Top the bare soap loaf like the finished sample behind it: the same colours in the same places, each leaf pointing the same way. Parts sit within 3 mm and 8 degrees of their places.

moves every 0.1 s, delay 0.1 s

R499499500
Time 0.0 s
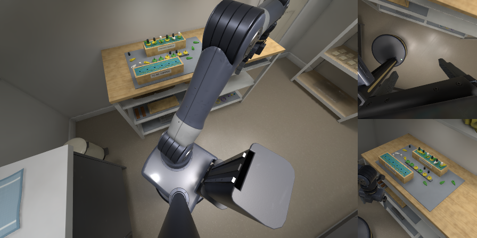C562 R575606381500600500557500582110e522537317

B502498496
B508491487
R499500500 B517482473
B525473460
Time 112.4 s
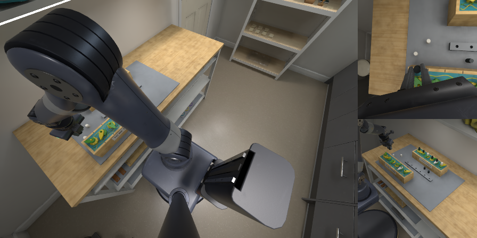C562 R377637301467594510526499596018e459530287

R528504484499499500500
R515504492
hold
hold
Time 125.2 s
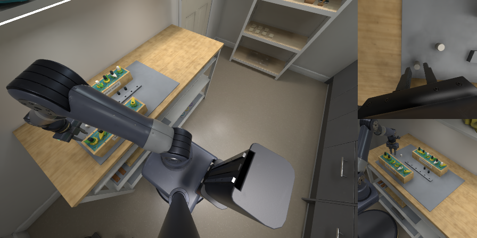C562 R362663305501600500521500598033e428552293

R501509501500500500481
hold
hold
hold
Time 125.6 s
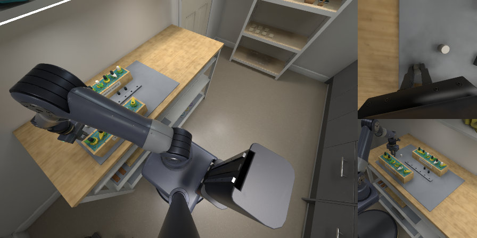C562 R363667305501600500521499598018e426554294

R501498500
R501491500500500501495
R503482500
R509468502
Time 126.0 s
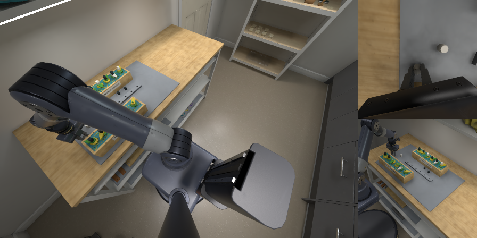C562 R363665305500600500521500598018e427554293

R517456505500501500500
R530453510
R542456513500502499500
R550463515
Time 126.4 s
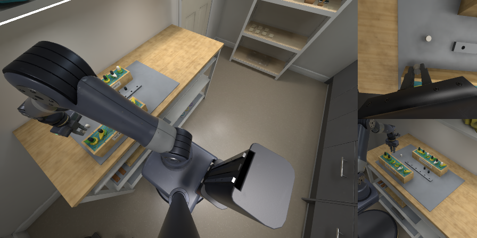C562 R372648308500600500522500598018e438543293

R554470517500502499500
R555480517
R552488516500501500500
R540500512
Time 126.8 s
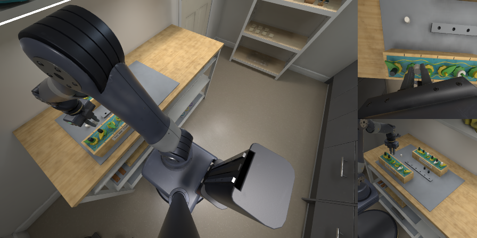C562 R397636315500600500524500597018e462530292

R528508509
R514508505
hold
hold
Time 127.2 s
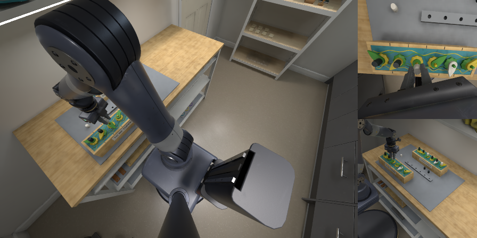C562 R404638318500600500525500597018e466528292

hold
hold
hold
R500500500
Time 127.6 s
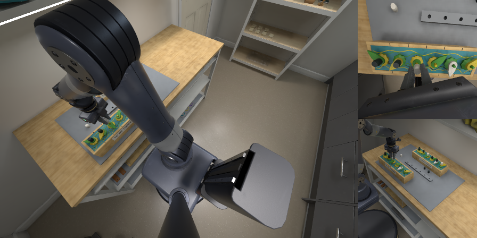C562 R404638318500600500525500597018e466529292

hold
R500500500
hold
hold
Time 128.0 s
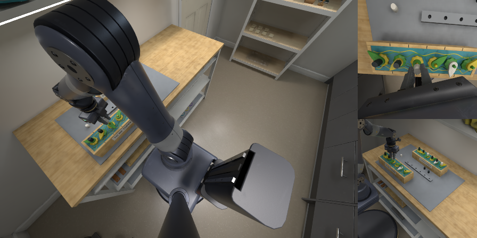C562 R404639318500600500525500597018e465529292

hold
hold
hold
R501504500
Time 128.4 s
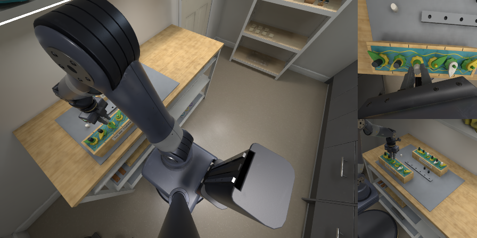C562 R404639318500600500525500597018e465529292

R502509500
R502510500
R501509500
R501508500
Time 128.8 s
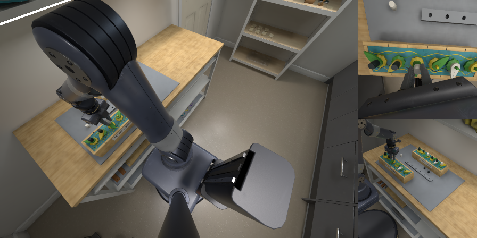C562 R404643318500600500525500597018e463529293

R500507500
R500504501
hold
R501500500
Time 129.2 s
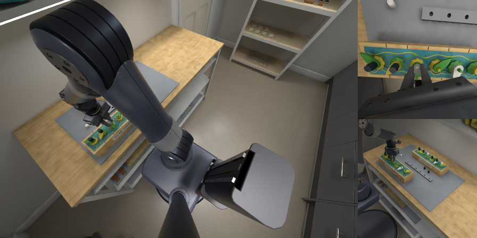C562 R404645318500600500525500597018e462530294

hold
R501500500500501500511
hold
hold
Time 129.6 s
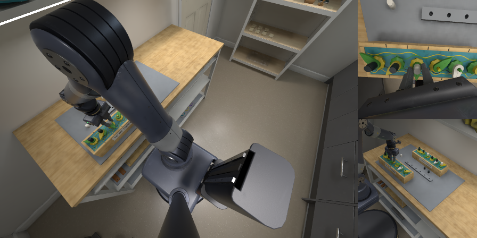C562 R404645318500600500525500597028e462530294

hold
R501498500
R501489500
R500477503
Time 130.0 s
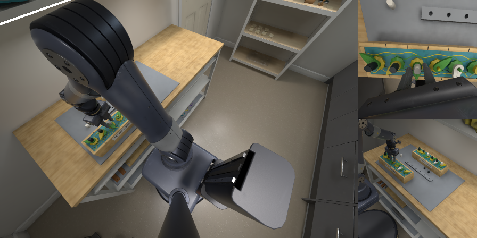C562 R404644318500600500525500597029e462530294

R498466513500501500500
R495463527500504500504
R491477545500506500500
R489497558500507500500
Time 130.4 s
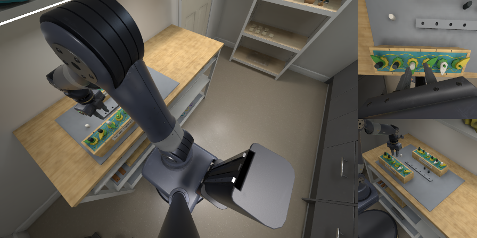C562 R402630326500600500529500596033e467528293

R488513564500508499500
R487520564500508500500
R488525562500508500500
R488528561501509500500
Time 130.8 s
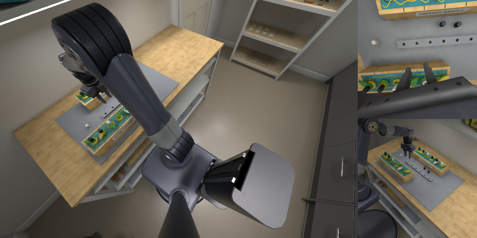C562 R396636352501600499540500592033e457535307

R488532560501509500500
R489534557501507501500
R491534549501506501500
R492532540501505500500
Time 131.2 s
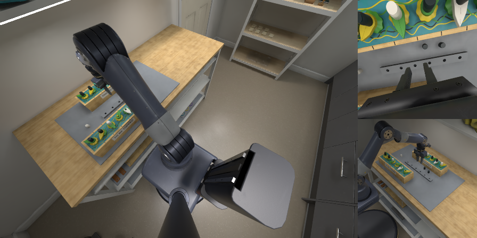C562 R391651379501600499551500586033e445553328

R494528527
R497521514
R500510505501501501500
R501503501
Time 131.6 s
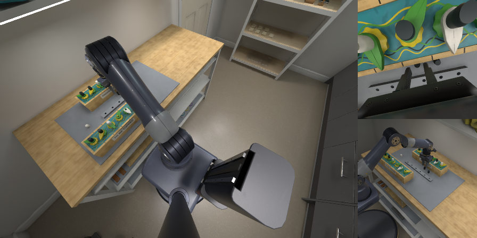C562 R389660387501600500553500584033e441562334

hold
hold
hold
R500499499
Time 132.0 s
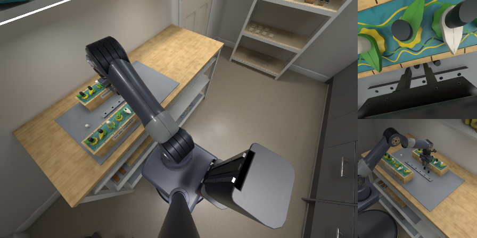C562 R389660387501600500554500584033e441562334

hold
hold
R501499499
hold
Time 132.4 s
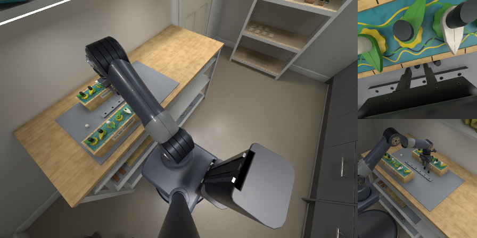C562 R389660387501600500554500584033e441562334

hold
R501512499
R501522499
R501519499
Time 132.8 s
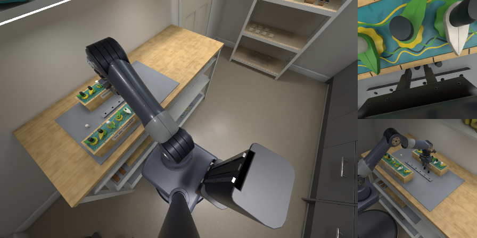C562 R389664387501600500554500584033e441563334

R501509500500500500481
hold
hold
hold
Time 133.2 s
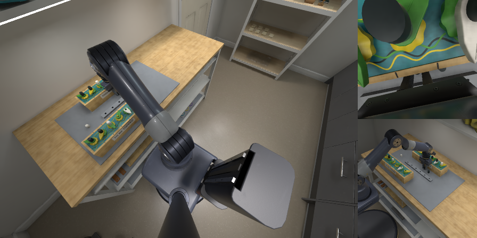C562 R389667387501600500554500584019e439565336

hold
hold
R501498499500500500495
R501492499
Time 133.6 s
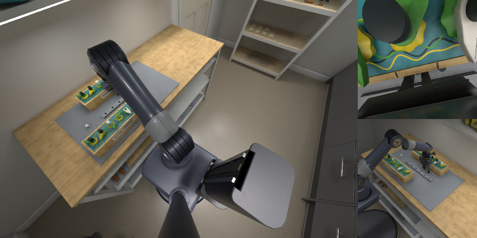C562 R389667387501600500554500584018e439565336

R501484497
R506474484
R513468469
R517466457
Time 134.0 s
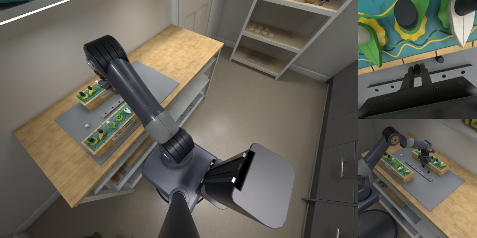C562 R391658380500600501554499584018e443556329

R520469451499501500500
R520472448
R522473446499502500500
R522476446
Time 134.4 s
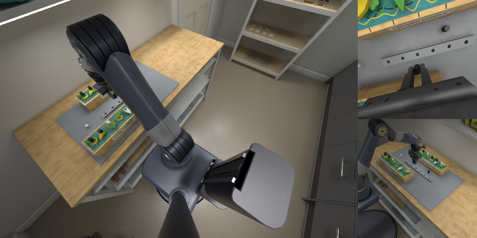C562 R399647361500600500555500584018e451543318

R522478445
R521482447500501499500
R519487451
R515496461499501500500
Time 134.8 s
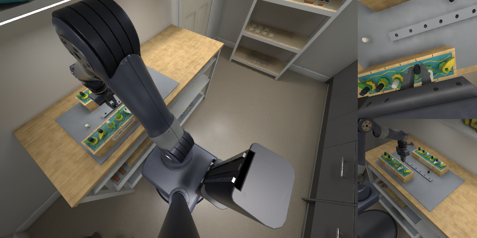C562 R408638339500600501556499583018e463531302

R511503473
R506504487
hold
hold
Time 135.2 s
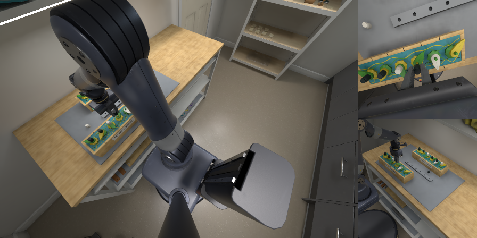C562 R412639329500600500557500582018e469528295

hold
hold
hold
hold
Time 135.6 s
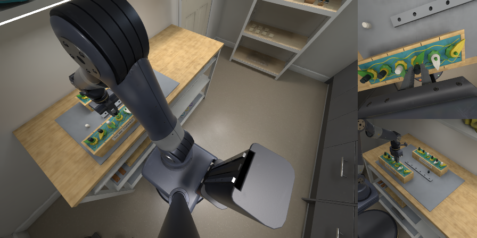C562 R412639329500600500557500582018e469528295

R500500501
hold
hold
hold
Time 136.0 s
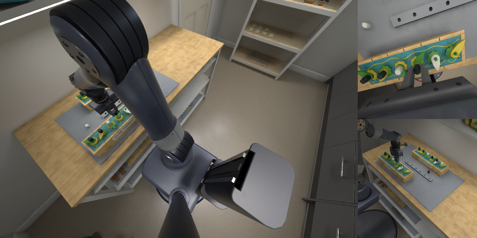C562 R412639329500600500557500582018e469528296

hold
hold
hold
R501504500
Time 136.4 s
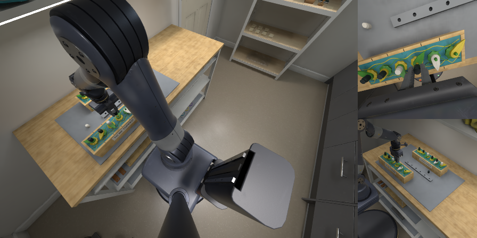C562 R412639329500600500557500582018e469528296

R502508499
R502510499
R501509500
R501508500
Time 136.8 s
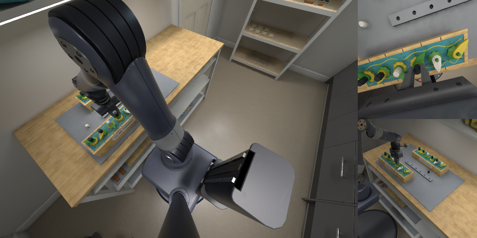C562 R412643329500600500557500582018e467529297

R501507500
R501504500
hold
hold
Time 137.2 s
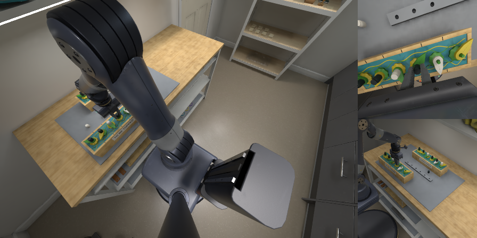C562 R412645329500600500557500582018e466529297

R500500501500500500511
hold
hold
hold
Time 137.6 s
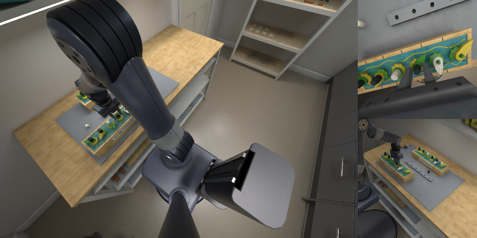C562 R412645329500600500557500582029e465529298

R501498500
R501489500
R500477502
R498467512501501501500
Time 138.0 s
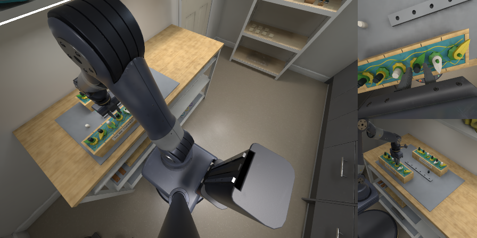C562 R412640329500600500557500582029e468528296

R496463526502502502504
R493477544502502502500
R490497558503503503500
R488512564503503504500
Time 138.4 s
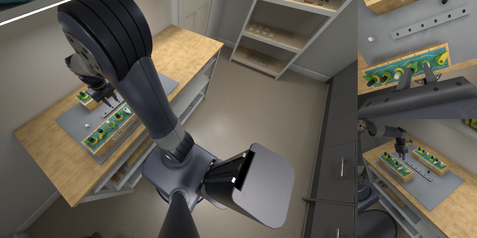C562 R408630347497600503559499580033e468529301

R488520564503503504500
R489526562504504504500
R489529561504504504500
R489531559504504504500
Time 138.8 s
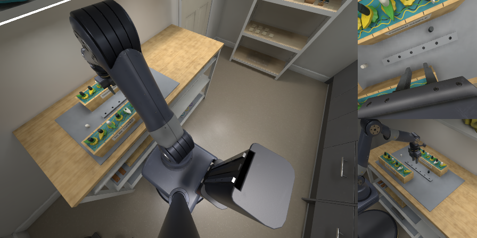C562 R404639370492599507563500578033e461536313

R490533557504503504500
R491534550503502504500
R493533541503502503500
R495527526
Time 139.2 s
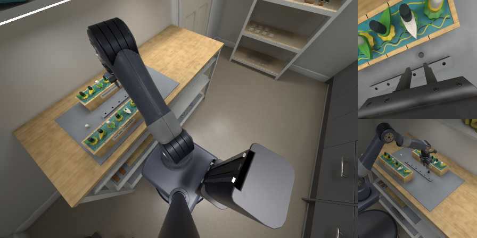C562 R399653393487599511566500575033e453549329

R498520512
R500511504
R500503501
hold
